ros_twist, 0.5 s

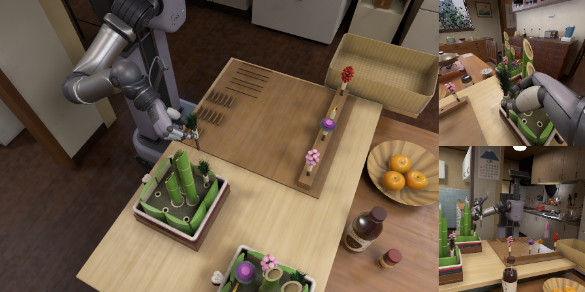R 441 -451 225, 69 37 -62, 48 -88 0, 1, tips 13 29 105, 13 48 106, 6 38 53, -8 36 47. Base. Camera 733 -823 851, -29 48 -83, 89 46 -4

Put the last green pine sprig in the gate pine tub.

twist: {linear: {x: -0.070, y: -0.201, z: -0.008}, angular: {x: -0.02, y: 0.01, z: 0.15}}
gripper: {position: 0.000}
thumb: {thumb_x: 0.000, thumb_y: 0.000, thumb_z: 0.000}
index: {index_x: 0.000, index_y: 0.000, index_z: 0.000}
middle: {middle_x: 0.000, middle_y: 0.000, middle_z: 0.000}
ring: {ring_x: 0.000, ring_y: 0.000, ring_z: 0.000}
cmd_vel: {linear: {x: 0.000, y: 0.000}, angular: {z: 0.000}}
